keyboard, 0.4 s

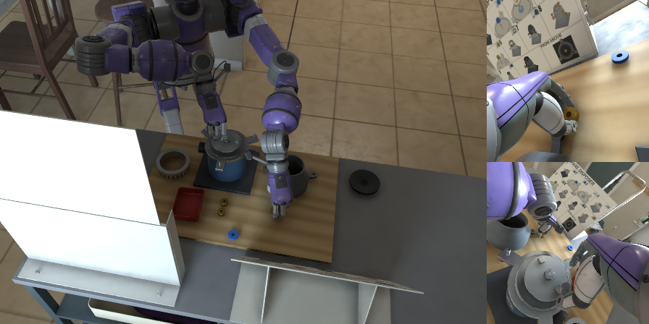R -72 957 933, 0 100 0, 33 0 -94, 20, tips 17 22 106, 17 71 107, 6 43 74, -10 40 66. L 106 1122 765, 0 100 0, -22 0 98, 21, tips 15 -28 124, 23 -66 125, 6 -64 125, -10 -43 56. Base. Camera 1148, 0 76 65, 100 -1 0

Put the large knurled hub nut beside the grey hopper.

R> d17 f16 w4 e1 L> x15
